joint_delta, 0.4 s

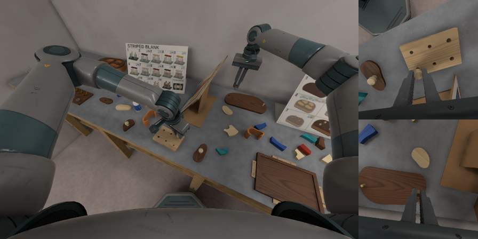R joints 92 38 -89 67 -90 92 -126, 743 -347 138, 0 0 -100, 42 91 0, 8. L joints 93 20 -106 129 -108 73 -108, 449 3 50, 15 -13 -98, 65 76 0, 20. Torso joints 741. Base. Head 0 52. Camera 133 -1 579, 62 0 -79, 0 -100 0

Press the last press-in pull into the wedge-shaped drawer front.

R499500500500499499501492 L562623529501584512453480 T501 B500500500
